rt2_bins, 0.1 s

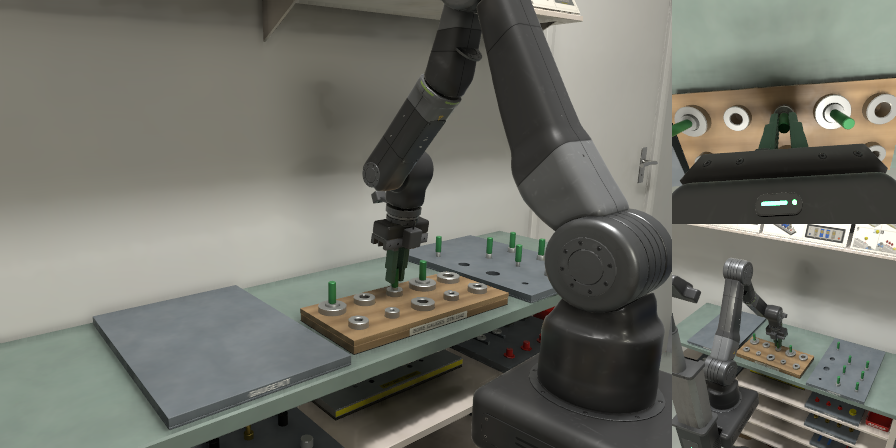R 508 -85 67, 14 -1 -99, -9 -100 0, 14. Base. Camera -213 694 420, 74 -64 -23, -65 -76 0

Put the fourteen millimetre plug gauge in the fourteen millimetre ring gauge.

0 128 128 128 128 128 128 195 128 128 128
